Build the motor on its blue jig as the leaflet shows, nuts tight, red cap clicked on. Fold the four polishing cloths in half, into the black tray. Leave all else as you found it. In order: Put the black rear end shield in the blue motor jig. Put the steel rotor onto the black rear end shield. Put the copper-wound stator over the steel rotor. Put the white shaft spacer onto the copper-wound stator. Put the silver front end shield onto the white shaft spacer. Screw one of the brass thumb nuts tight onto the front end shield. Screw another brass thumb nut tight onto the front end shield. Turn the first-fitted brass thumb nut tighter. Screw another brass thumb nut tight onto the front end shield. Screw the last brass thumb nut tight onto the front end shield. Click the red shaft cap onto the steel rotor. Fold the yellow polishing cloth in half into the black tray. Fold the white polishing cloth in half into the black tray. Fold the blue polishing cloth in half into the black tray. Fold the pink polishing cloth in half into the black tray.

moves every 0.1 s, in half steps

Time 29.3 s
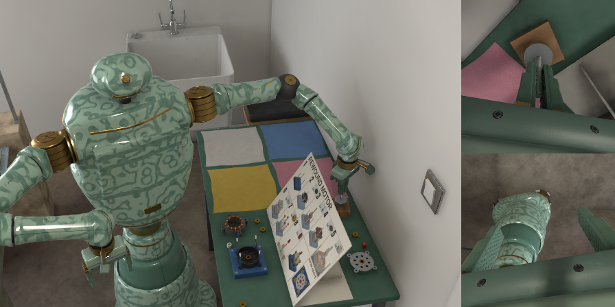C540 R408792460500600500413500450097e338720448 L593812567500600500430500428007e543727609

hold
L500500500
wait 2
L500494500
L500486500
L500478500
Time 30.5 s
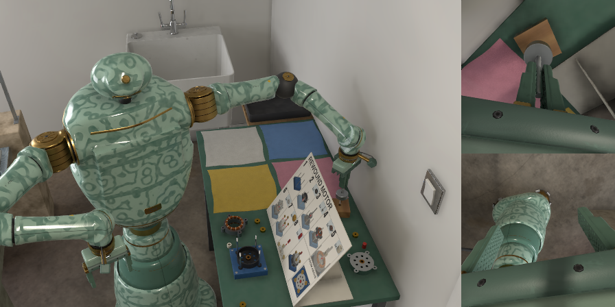C540 R408792460500600500413500450097e338720448 L593804567500600500431500428008e541727612

L498478500
L500484500
L500490500
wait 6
L498498500
hold
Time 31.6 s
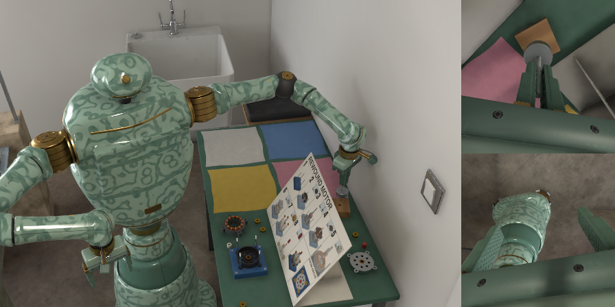C540 R408792460500600500413500450097e338720448 L593801567500600500431500428008e541727613

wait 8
L498500500
hold
L500498502
hold
L500490502
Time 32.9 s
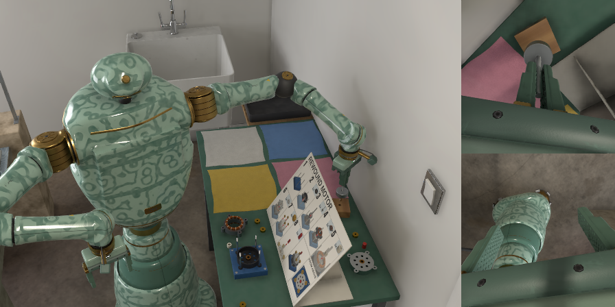C540 R408792460500600500413500450097e338720448 L593802567500600500430500428008e541727613

L498472500
L496450499e496494511
L496426499e495492515
L496412501e495492513
L494406501e496494509
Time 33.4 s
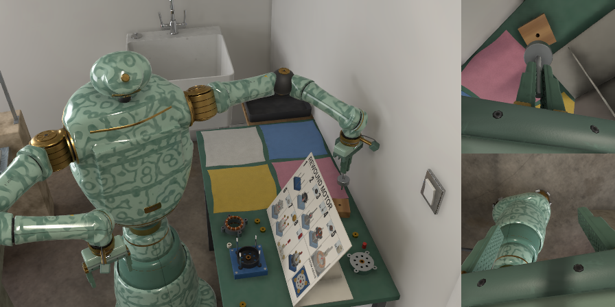C540 R408792460500600500413500450097e339720448 L592785567500600500431500428008e539726616

L496404499e500492502
L496406499e503492496
L494406499e506492491
L492406499e506490489
L487408495e506486487
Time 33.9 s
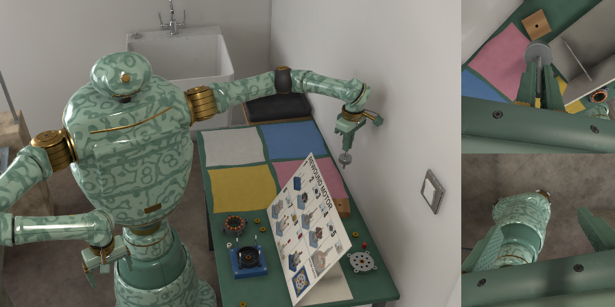C540 R408792460500600500413500450097e339720448 L591760567500600500431500428008e540724615

L473412491500504500500e506486489
L461416489500506500500e504488489
L456420484500506500500e504486489
L449432476500508502500e504490491
L439454466500512502500
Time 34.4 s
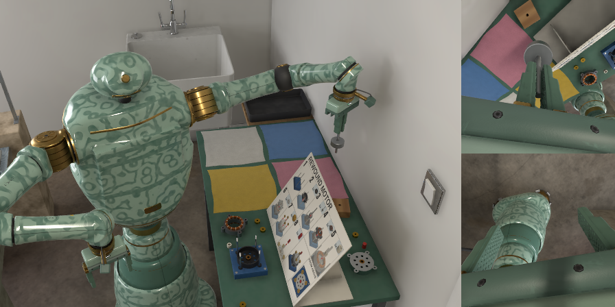C540 R408792460500600500413500450097e339720448 L580740563500600499426500432008e541720613

Re500500500 L430474459502516502500e466380528
L423490453502518502500e499482494
L410496447500520500500e499490496
L400500439498524500500e499486494
Re500496498 L413508445500520500500e507498483
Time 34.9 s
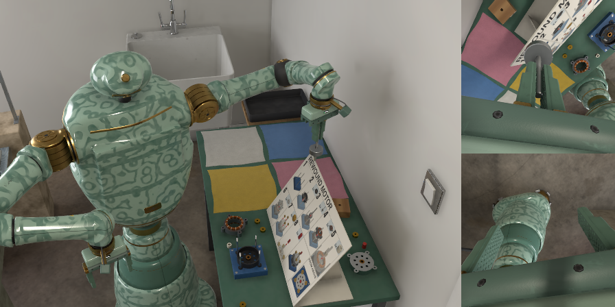C540 R408792460500600500413500450097e338721448 L560739549500600500416500446008e541715612

Re504492499 L430526450500516502500e470388507
L436542449500516502500e507494483
L434550449494516499500e511522486
L435554453496516501500e515526476
L440550450500516502500
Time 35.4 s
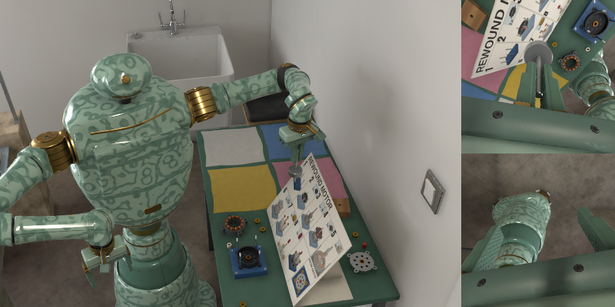C540 R408792460500600500413500450097e339720448 L544751536500600500409500459008e543716606

L440550450498516502500e516510460
L440550450498514502500
L440552450500514502500
L440550450500516500500
L440550450500516500500
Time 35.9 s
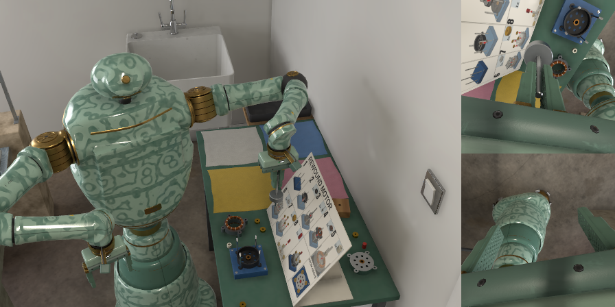C540 R408792460500600500413500450097e339720448 L529765523500600500404500472008e546716594

L440552450498516502500
L440552450498514502500
L440552452500514502500
L443556455500512500500
L449562458500508500500
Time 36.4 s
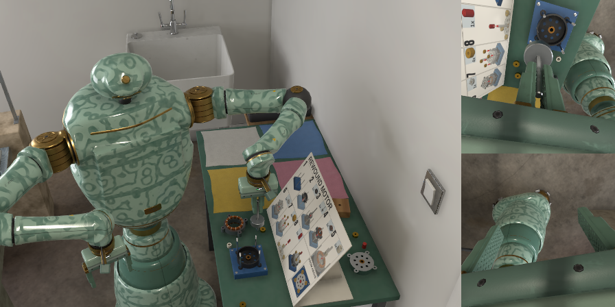C540 R408792460500600500413500450097e339720448 L514780510501600500401501483008e547719575

L457568468500504502500
L471578480
L483578491
L491564496
L496544499
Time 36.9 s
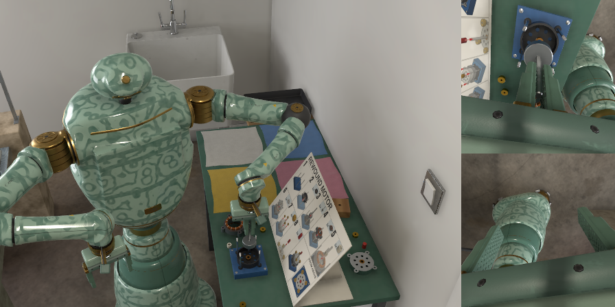C540 R408792460500600500413500450097e339720448 L509798506500600500401500485008e546728566

L498522502
hold
hold
L498498500500502500500
hold
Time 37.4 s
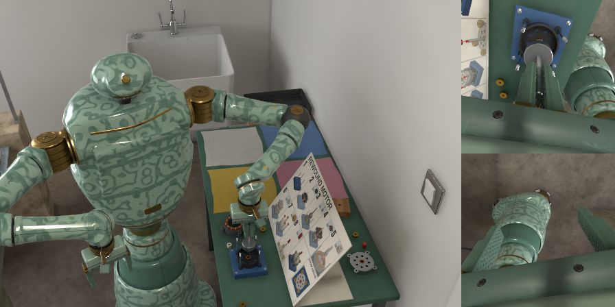C540 R408792460500600500413500450097e338720448 L508800506500600500401500485008e546730565

hold
hold
L500502500
L500504500
L498506502
L498506502
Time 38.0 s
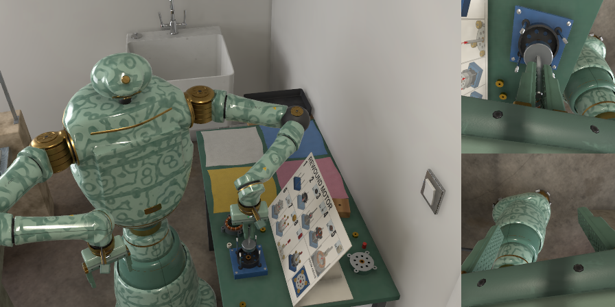C540 R408792460500600500413500450097e339720448 L508802506500600500401500486008e546731565

L498506502
L500506502
L500506500
L500506500
L500506500
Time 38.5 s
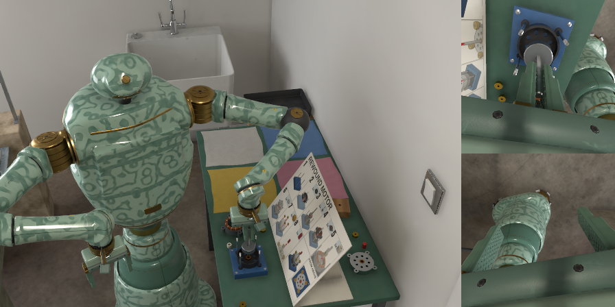C540 R408792460500600500413500450097e339720448 L508804506500600500401500486008e546732565

L500506502
L500506502
L498506502
L498506500
L500506500
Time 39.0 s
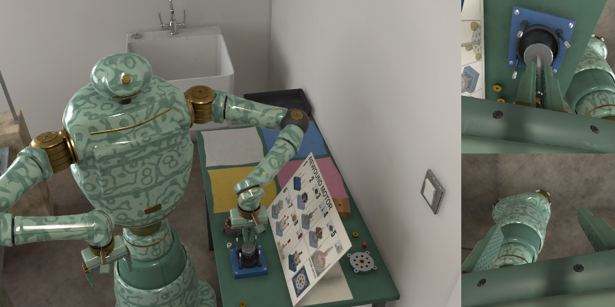C540 R408792460500600500413500450097e339720448 L508807506500600500401500486008e545733565

L500506502
L500506502
L500506500
L500506500
L500506502
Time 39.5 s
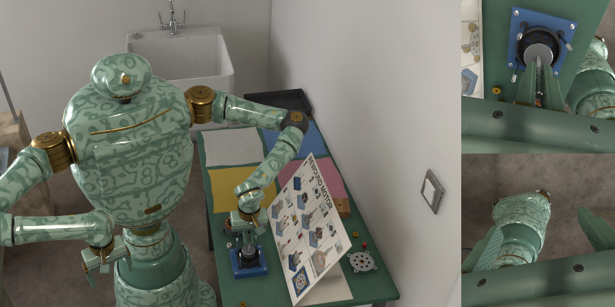C540 R408792460500600500413500450097e339720448 L508809506500600500401500486008e545734564

L498506502
L498506502
L500506500
L500506500
L500506500
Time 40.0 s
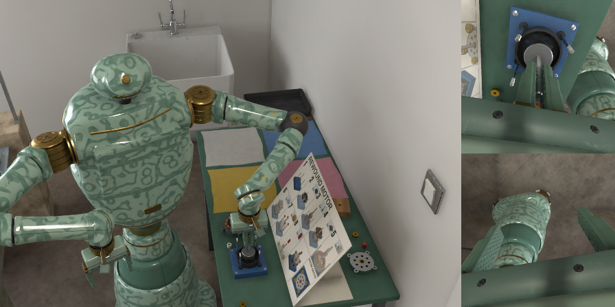C540 R408792460500600500413500450097e339720448 L508811506500600500401500485008e545736564

L500506502
L500504502
L500498500
hold
hold
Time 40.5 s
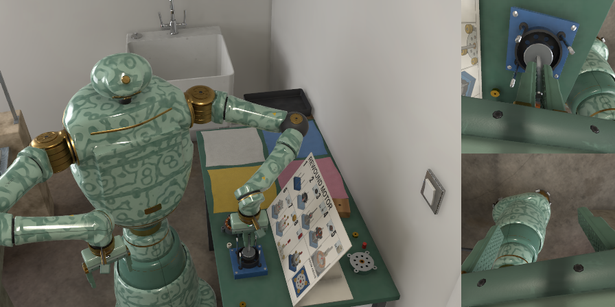C540 R408792460500600500413500450097e339720448 L508811506500600501401500485008e545736564

hold
hold
hold
L498500502500500500532
hold
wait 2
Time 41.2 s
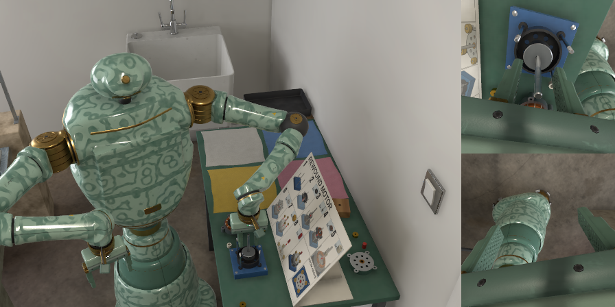C540 R408792460500600500413500450097e339720448 L508811506500600500401500486040e545736564

hold
hold
L501484508
L499470518500500500505
L494464531502504500500
L488470544506510501518
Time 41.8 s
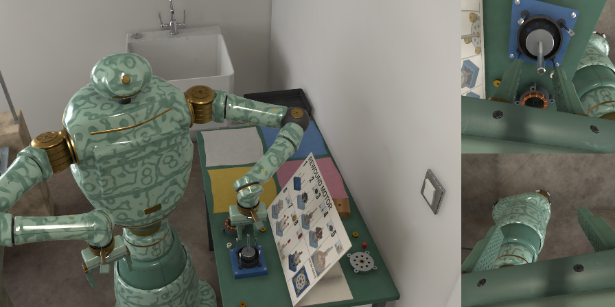C540 R408792460501600500413500450097e339720448 L507806511500600501401500488040e546733567

L484482554512516500500
L480496563516520501530
L480502565518522501500
L480506565518522499513
L480512561516522499500
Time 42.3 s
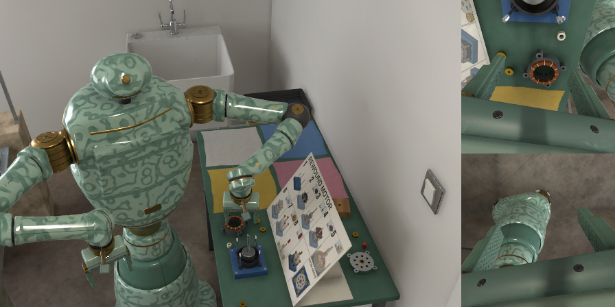C540 R408792460500600500413500450097e338720448 L502805527502599515400501507083e547732571

L483520558516522499512
L484528554519522497500
L485534550517522497505
L485536548517522497500
L485536548517522497500
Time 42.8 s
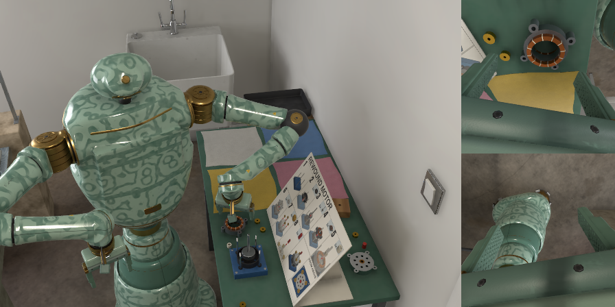C540 R408792460500600500413500450097e339720448 L498814541509595530404500527100e546737569

L489528539513518496500
L493518527509512498500
L495508515504506499500
hold
hold
hold
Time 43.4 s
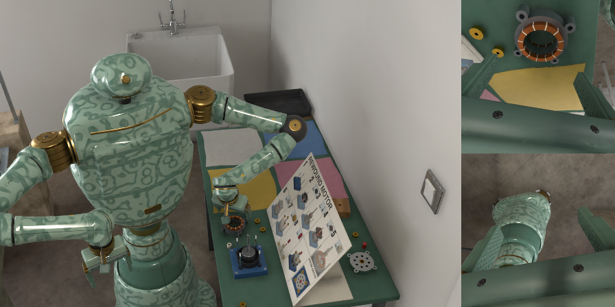C540 R408792460500600500413500450097e339720448 L497818546513593534406500535100e545740566

L500508498
L499516496500500500497
L499524496
L499532496
L499534496
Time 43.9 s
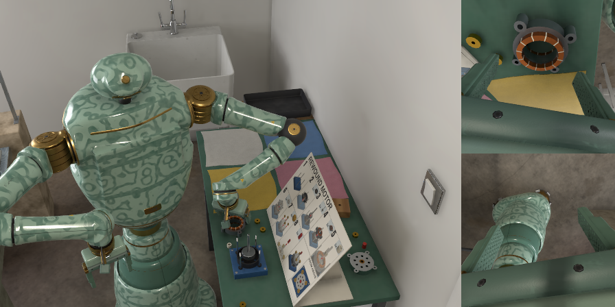C540 R408792460500600500413500450097e339720448 L496823545513593535406500535097e544743564

L498534498
L500534500
L500534500
L500526500500498500497
L500518500
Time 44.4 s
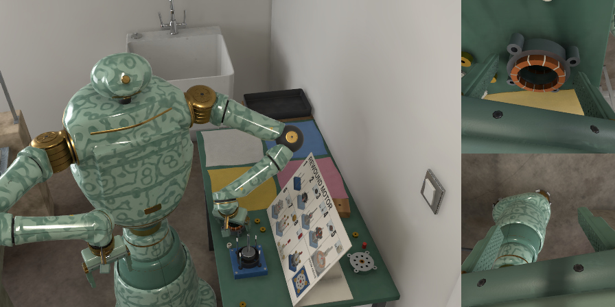C540 R408792460500600500413500450097e339720448 L497832545513593535406500534093e542749563

hold
hold
hold
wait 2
L499500504500500500492
L501500506500500500460
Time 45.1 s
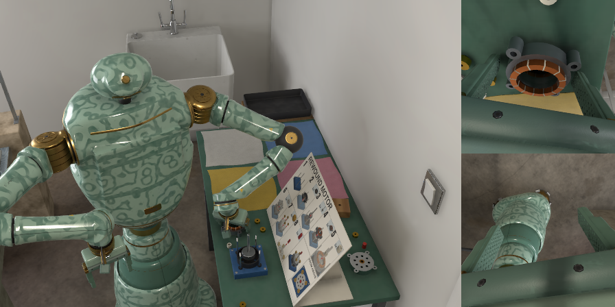C540 R408792460500600500413500450097e339720448 L497833545513593535406500534092e542749564

L501500504500500500460
L502500502500500500490
L500500502500500500490
L500500502500500500490
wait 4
L500482500
L501460496
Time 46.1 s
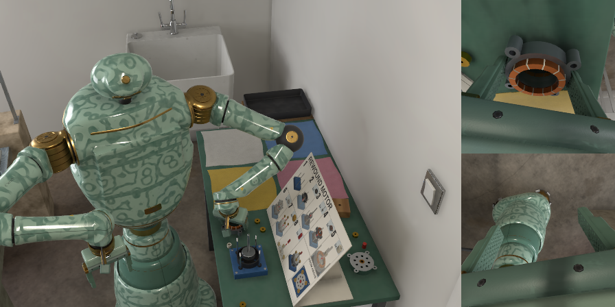C540 R408792460500600500413500450097e339720448 L497831545512593535406500534076e542749564

L502438490
L503424486
L506420479500494498500
L507426471500488498500
L511430463502486500500
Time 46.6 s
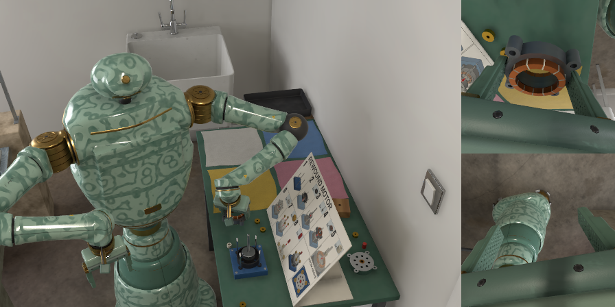C540 R408792460500600500413500450097e339720448 L498812540510593535404500529076e545737563

L512432459502484500500
L512434457500482498500
L513438454500482498500
L516442448500480500500
L518448444500476500500
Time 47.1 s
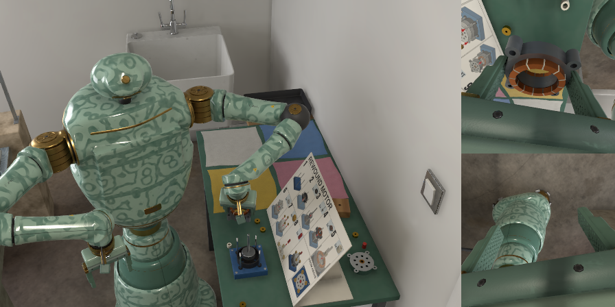C540 R408792460500600500413500450097e339720448 L502795527504593537401499511076e545724560

L519456441500474498500
L520468437500476498500
L521486433498478500500
L519502432498478500500
L515508444500482500500
